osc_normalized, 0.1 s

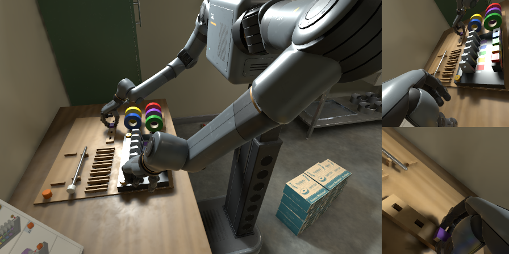R 570 -296 38, 0 0 -100, 100 -5 0, 18, tips 17 29 123, 25 64 125, 6 64 124, -13 40 65. L 418 280 182, 0 0 -100, -66 75 0, 32, tips 17 -22 123, 26 -71 125, 6 -72 125, -13 -41 67. Base. Camera 394 718 673, -20 -80 -56, -97 23 2

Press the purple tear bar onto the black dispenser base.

[-0.001, 0.002, 0.067, 0.000, 0.000, 0.000, 0.95, 0.000, 0.000, 0.000, 0.000, 0.000, 0.000, 0.000, 0.000, 0.000, 0.000, 0.000, -0.007, 0.000, 0.000, 0.000, 0.000, 0.000, 0.000, 0.32, 0.000, 0.000, 0.000, 0.000, 0.000, 0.000, 0.000, 0.000, 0.000, 0.000, 0.000, 0.000, 0.000, 0.000, 0.000]
